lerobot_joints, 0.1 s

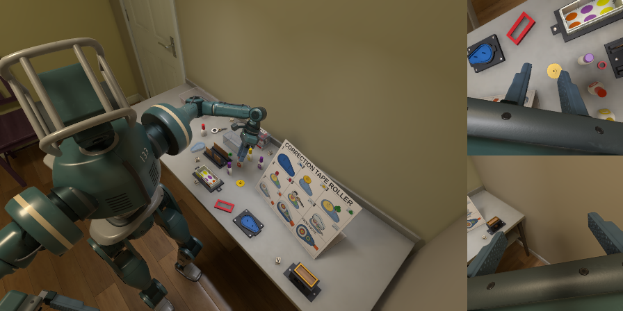R joints 11 84 39 128 -82 69 6, 398 -308 553, 83 38 -40, 49 -85 21, 110. L joints -49 52 56 112 97 -108 36, 196 456 181, -8 -48 -87, -65 69 -32, 37. Torso joints 470. Base. Camera 617 -203 1020, -39 56 -73, 82 57 0
{"right_j1.pos": 11.4, "right_j2.pos": 84.1, "right_j3.pos": 39.0, "right_j4.pos": 128.0, "right_j5.pos": -82.2, "right_j6.pos": 69.4, "right_j7.pos": 5.8, "right_grip.pos": 100, "left_j1.pos": -49.1, "left_j2.pos": 52.3, "left_j3.pos": 56.4, "left_j4.pos": 111.9, "left_j5.pos": 97.1, "left_j6.pos": -107.9, "left_j7.pos": 36.1, "left_grip.pos": 33, "t1.pos": 469.9, "forward.pos": 0.0, "left.pos": 0.0, "turn_left.pos": 0.0}

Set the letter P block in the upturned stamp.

{"right_j1.pos": 11.4, "right_j2.pos": 84.1, "right_j3.pos": 39.0, "right_j4.pos": 128.0, "right_j5.pos": -82.2, "right_j6.pos": 69.4, "right_j7.pos": 5.8, "right_grip.pos": 100, "left_j1.pos": -53.0, "left_j2.pos": 49.6, "left_j3.pos": 56.7, "left_j4.pos": 116.7, "left_j5.pos": 91.1, "left_j6.pos": -109.2, "left_j7.pos": 29.2, "left_grip.pos": 33, "t1.pos": 469.9, "forward.pos": -0.1, "left.pos": -0.1, "turn_left.pos": 0.0}
